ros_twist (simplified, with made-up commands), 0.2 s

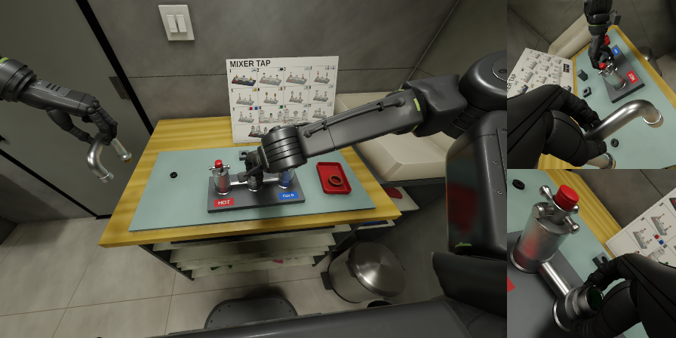R 439 -42 68, 0 0 -100, 96 29 0, 37, tips 12 13 105, 21 63 106, 6 62 104, -9 36 47, -18 35 43. L 442 282 224, 0 0 -100, -25 97 0, 11, tips 12 -26 104, 20 -50 105, 6 -51 105, -8 -36 47, -18 -35 43. Base. Head -6 48. Camera 131 -6 445, 67 -7 -74, -10 -99 0

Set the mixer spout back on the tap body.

right_twist: {linear: {x: 0.000, y: -0.006, z: 0.112}, angular: {x: 0.00, y: 0.00, z: 0.00}}
right_gripper: {position: 0.043}
right_thumb: {thumb_x: 0.005, thumb_y: -0.018, thumb_z: 0.000}
right_index: {index_x: 0.001, index_y: 0.029, index_z: 0.000}
right_middle: {middle_x: 0.000, middle_y: 0.024, middle_z: 0.001}
right_ring: {ring_x: 0.000, ring_y: 0.000, ring_z: 0.000}
right_little: {little_x: 0.000, little_y: 0.000, little_z: 0.000}
left_twist: {linear: {x: -0.026, y: -0.207, z: 0.065}, angular: {x: 0.01, y: 0.00, z: -0.16}}
left_gripper: {position: 0.000}
left_thumb: {thumb_x: 0.000, thumb_y: 0.000, thumb_z: 0.000}
left_index: {index_x: 0.000, index_y: 0.000, index_z: 0.000}
left_middle: {middle_x: 0.000, middle_y: 0.000, middle_z: 0.000}
left_ring: {ring_x: 0.000, ring_y: 0.000, ring_z: 0.000}
left_little: {little_x: 0.000, little_y: 0.000, little_z: 0.000}
cmd_vel: {linear: {x: 0.000, y: 0.000}, angular: {z: 0.00}}
head: {pan: 0.00, tilt: 0.00}
